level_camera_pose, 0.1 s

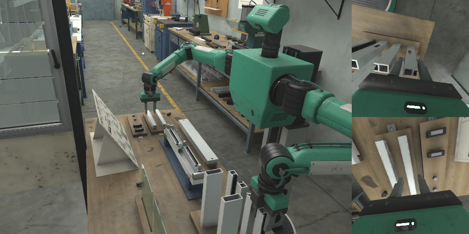R -137 686 1471, 0 100 0, -95 0 -30, 40. L 263 604 569, 0 100 0, 30 0 -95, 44. Base. Camera 1577, 1 44 90, 100 -2 0
R466672618500600500405500470040 L566651392500600500530500405044 B500500500

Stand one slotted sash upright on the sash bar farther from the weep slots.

L566651392500600500530500405020
